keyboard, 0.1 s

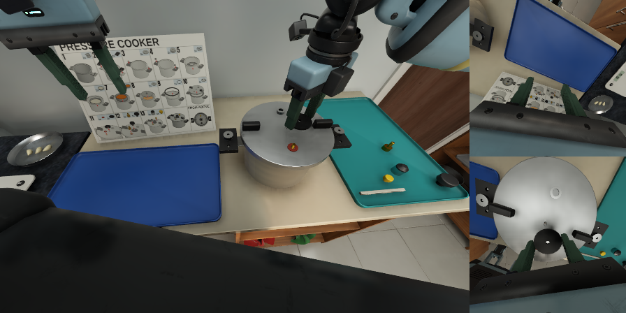R 144 225 274, 0 100 1, 82 -1 57, 53. L -241 153 266, 0 100 0, -96 0 -29, 56. Base. Camera 423, 0 80 60, 100 0 0

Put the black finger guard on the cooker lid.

R> a3 f4 w5 x10
